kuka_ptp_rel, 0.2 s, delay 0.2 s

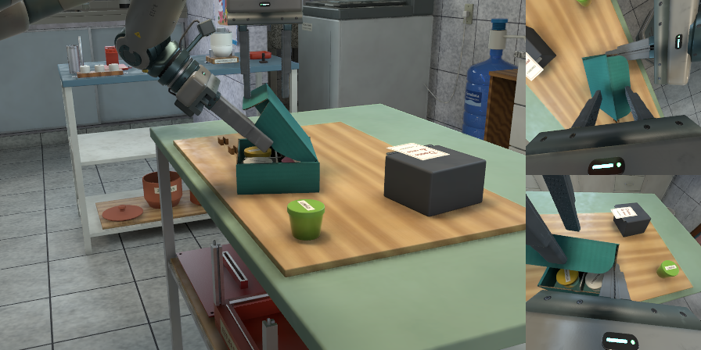R joints 117 0 -121 121 -120 83 137, 596 14 105, 73 -14 -67, -18 -98 0, 1. L joints 107 25 -96 93 105 -91 -34, 619 96 177, 0 0 -100, -98 19 0, 56. Torso joints 616. Base. Camera 403 -947 377, 18 93 -32, 98 -20 -2

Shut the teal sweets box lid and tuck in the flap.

R: GRIP(0.0)
L: PTP_REL {A1 -0.80, A2 -1.59, A3 -0.11, A4 -3.90, A5 1.60, A6 -2.02, A7 -2.34}
L: GRIP(56.4)
